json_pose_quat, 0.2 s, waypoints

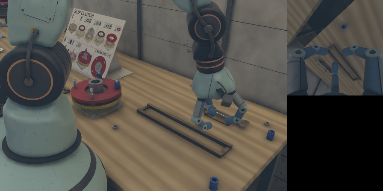R 291 -235 170, 17 -14 -98, -36 91 -19, 39, tips 0 -28 133, 24 14 133, -24 14 132. Base. Camera -217 -505 544, 61 63 -48, 72 -70 0
{"arm": {"position": [0.291, -0.235, 0.170], "rotation": [0.072, -0.189, 0.976, -0.083], "gripper": 0.039, "thumb": [0.000, -0.028, 0.133], "index": [0.024, 0.014, 0.133], "middle": [-0.024, 0.014, 0.132]}, "base": [0.000, 0.000, 0.000]}

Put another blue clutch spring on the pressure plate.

{"arm": {"position": [0.282, -0.245, 0.166], "rotation": [0.059, -0.067, 0.994, -0.057], "gripper": 0.040, "middle": [-0.024, 0.014, 0.133]}}
